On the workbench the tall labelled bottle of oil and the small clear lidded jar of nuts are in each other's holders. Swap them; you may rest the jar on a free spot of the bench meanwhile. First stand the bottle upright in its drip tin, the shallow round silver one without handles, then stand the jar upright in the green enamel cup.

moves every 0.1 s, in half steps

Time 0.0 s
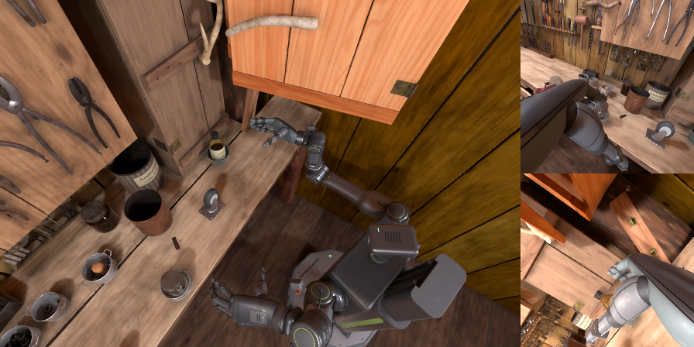C558 R502708432408494462462497593114t518487647i525624648m505625649r485625645l467623622e582795438 L487696287472566570596514525114t518513647i525376648m505376649r485375645l467377622e519725195

R504498499 L503498500
R521504509504502505500 L503498516507500496500t500497501i500504501m500504500r500504500l500503501
R546512524510506512500 L504500541518502490500t500493501i500507501m500507500r500507500l500505503
R576524543517512520500 L505500564528502484500t500490501m500510500r500510500l500507504
R596530557522518526500 L507502576534502481500t500495500i500504500m500505500r500505500
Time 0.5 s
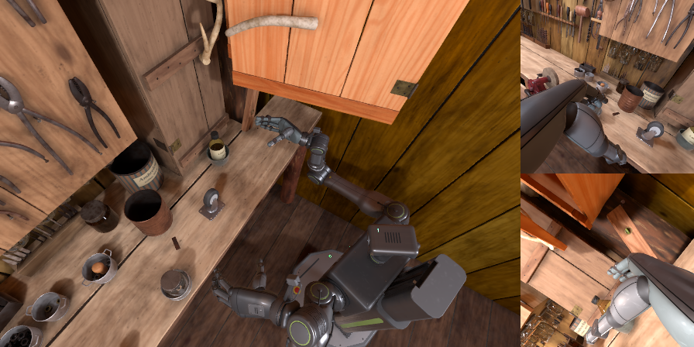C558 R510710437407489466467488594114t518487647i525624648m505625649r485625645l467623622e586801441 L487697294477559577597505525103t518504648i525383650m505384649r485383645l467383625e520723196

R607534561523522527500 L507504573536502477500t500496500i500504500m500504500r500504500l500501501
R609536560522526529500 L509504569537502476500t500497500i500502500l500501500
R612536557520528527500 L508506564535502473500t500486502i500506501m500505500
R612538554518530527500 L509508563534502472500t499500500i500501500m500501500
R615538552516530528500 L511508562532502473500t500503499
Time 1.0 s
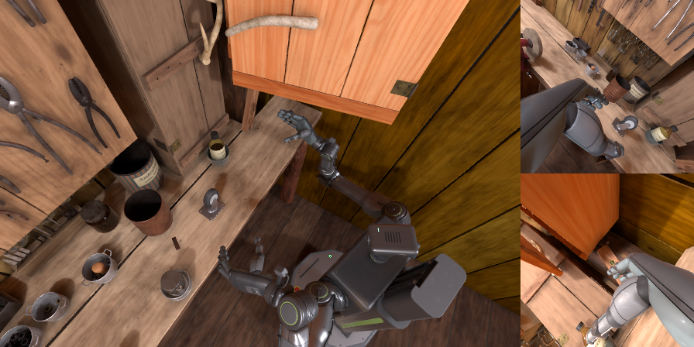C558 R533718451405474482491469595114t518487647i525624648m505625649r485625645l467623622e605821447 L488697310487540591595480522091t518497649i525388650m505388649r485386645l467385626e518721198

R615540546516532528500 L511510559531502471500i500498499
R616542541516532528500 L511512556529502470500
R616546535518534527500 L510512552528502468500
R617550529516532525500 L510512549528502468500
R616556522516532525500 L512512548528500468500
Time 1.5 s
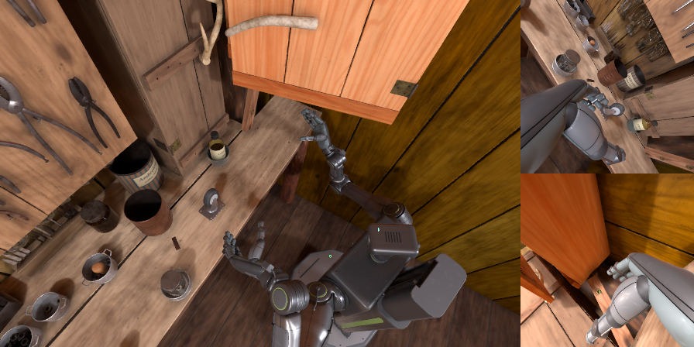C558 R558727460409457501520458589114t518487647i525624648m505625649r485625645l467623622e627840446 L490699323496521598588455514098t518502648i525387649m505387649r485386645l467385626e516719200

R615564515517532523500 L512514545527500467500
R610574509517532523500 L512516542524500466500
R602584505514528520500 L512514539523500465500
R591594502511526517500 L511516538523500465500
R577606501505522512500 L513516536521500463500
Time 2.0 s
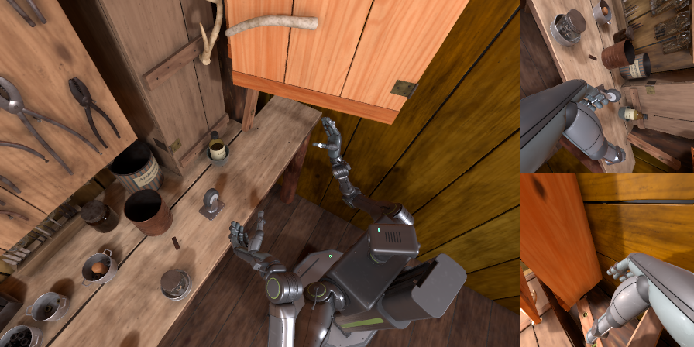C558 R580744463418445515545454577114t518487647i525624648m505625649r485625645l467623622e649859433 L492702332498503600573432503098t518502648i525387649m505387649r485386645l467385626e515716203

R564614501499518508500 L511518535521500463500
R549622505492514506500 L509516532520500465500
R540626510487510506500 L510518531519500463500
R530628514481508506500 L510518531519500463500
R524628516475506505500 L511518528517500462500
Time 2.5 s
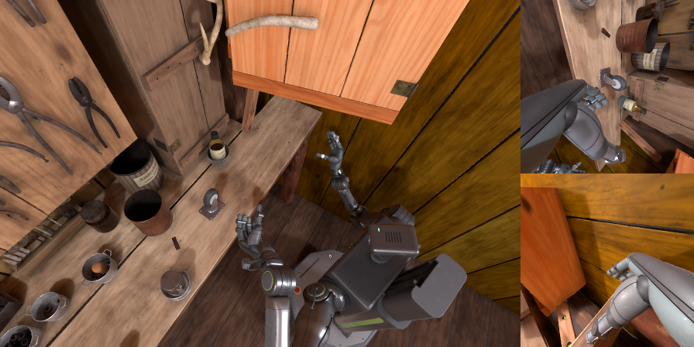C558 R590771466422443527554462575114t518487647i525624648m505625649r485625645l467623622e662876407 L494705340497487599551415491098t518502648i525387649m505387649r485386645l467385626e514715205

R519628516471504506500 L509518526517498462500
R517628514468504509500 L511518525517498462500
R514626514465504511500 L511518525516498460500
R515624511465504511500 L511518522514500461500
R509610508468502512500 L510520521514500461500
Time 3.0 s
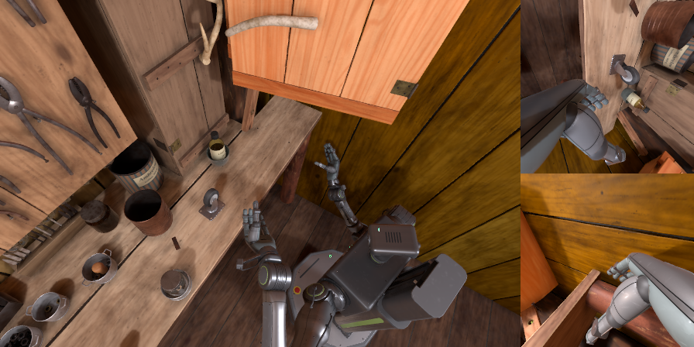C558 R594798469427447543558485580114t518487647i525624648m505625649r485625645l467623622e662884381 L495709345490477597524405480098t518502648i525387649m505387649r485386645l467385626e513713207

R508594504472502511500 L510520521514500461500
R505564503480502507500 L509516516511498470500
R504534502 L508508509506500482500
R503512500496500501500
hold
